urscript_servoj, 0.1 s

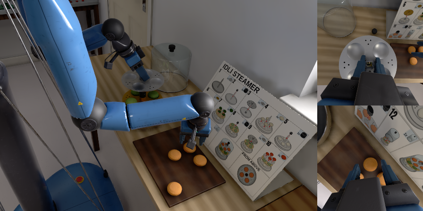R joints 18 1 97 16 -93 -74, 458 -277 64, 15 23 -96, 84 -54 0, 60. L joints -45 -7 126 -17 -94 31, 394 -3 200, 49 -8 -87, -15 -99 0, 27. Torso joints 731. Base. Camera 16 -785 744, 39 68 -63, 88 -47 5
servoj([0.3187, 0.0158, 1.6876, 0.2740, -1.6274, -1.2964]) # right
rq_move(93) # right
servoj([-0.7807, -0.1214, 2.2044, -0.2986, -1.6454, 0.5415]) # left
rq_move(182) # left
set_torso([0.731])
set_base([0.000, 0.000, 0.0000])

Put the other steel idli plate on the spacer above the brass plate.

servoj([0.3176, 0.0147, 1.6891, 0.2728, -1.6267, -1.2953]) # right
servoj([-0.7815, -0.1259, 2.1998, -0.2996, -1.6363, 0.5443]) # left
rq_move(206) # left
set_base([0.000, 0.000, -0.0002])
